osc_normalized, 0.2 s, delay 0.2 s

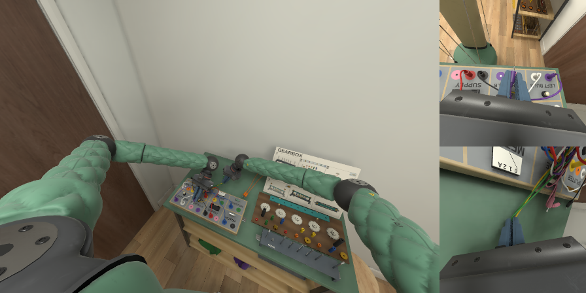R 729 228 30, -21 45 -87, -29 82 50, 3. L 515 322 97, -71 17 -69, 23 97 0, 11. Camera 147 37 827, 72 28 -63, 36 -93 0

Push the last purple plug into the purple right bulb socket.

[0.000, 0.000, 0.000, 0.000, 0.000, 0.000, 1.00, -0.087, -0.049, -0.001, 0.000, 0.000, 0.000, 1.00]
